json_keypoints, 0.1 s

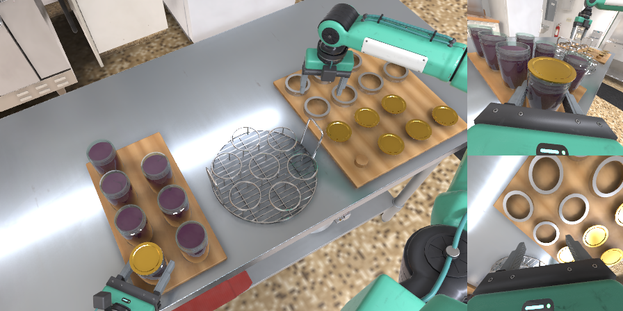R 478 -618 94, 1 1 -100, -81 -59 -1, 85. L 491 -22 52, 33 -91 -24, -94 -34 0, 65. Base. Camera 194 31 882, 35 -38 -86, -75 -66 -2
{"right": {"points": [477.8, -619.2, 214.5, 520.8, -587.0, 95.1, 436.1, -648.6, 93.9]}, "left": {"points": [452.0, 87.7, 81.1, 451.1, -36.4, 52.3, 531.4, -7.6, 52.4]}, "base": [0.0, 0.0, 0.000]}

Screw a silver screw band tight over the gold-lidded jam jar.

{"right": {"points": [477.1, -619.1, 187.0, 522.0, -588.9, 67.8, 435.2, -647.5, 66.3]}, "left": {"points": [452.1, 87.3, 81.2, 458.4, -34.1, 52.3, 524.3, -10.6, 52.4]}, "base": [-0.1, 0.0, 0.000]}
